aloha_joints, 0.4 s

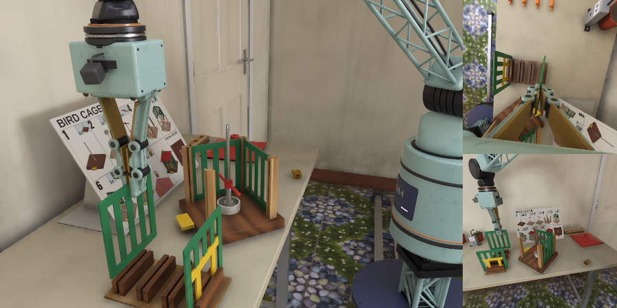R joints -27 49 58 0 73 -38, 908 448 197, 0 0 -100, 91 -42 0, 2. Torso joints 32. Base. Camera 767 1031 475, -5 -93 -37, -100 6 -1
[-0.473, 0.859, 1.011, -0.001, 1.268, -0.663, 0.01, 0.032, 0.000, 0.000, 0.000]

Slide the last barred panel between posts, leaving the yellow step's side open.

[-0.496, 0.720, 1.159, -0.003, 1.265, -0.427, 0.00, 0.032, 0.000, 0.000, 0.000]
